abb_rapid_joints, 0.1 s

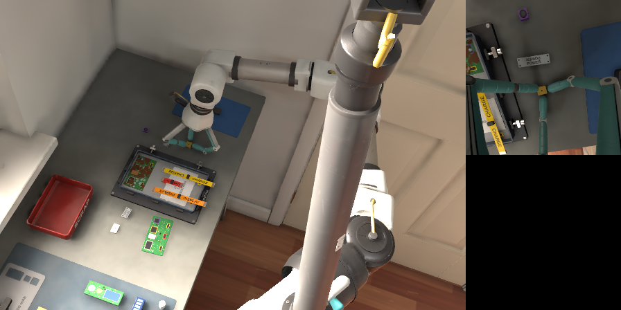R joints 107 50 -104 90 -87 73 -40, 630 -210 764, 10 7 -99, -17 -98 -9, 19, tips 0 -17 166, 13 8 168, -14 8 167. Torso joints 208. Camera -29 344 2037, 37 -42 -83, -62 -77 11
MoveAbsJ [106.7,49.8,-104.0,90.3,-87.4,73.4,-40.0], vmax, fine, tool0;
g_MoveTo 19.2;
Set_thumb [0.0,-16.8,166.0];
Set_index [13.2,8.1,167.7];
Set_middle [-13.7,7.6,167.2];
Set_torso [207.5];

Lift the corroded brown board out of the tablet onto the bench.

MoveAbsJ [108.2,49.2,-103.1,90.9,-86.7,75.3,-40.8], vmax, fine, tool0;
g_MoveTo 21.9;
Set_thumb [0.0,-16.9,167.0];
Set_index [15.2,9.1,167.7];
Set_middle [-15.7,8.6,167.2];
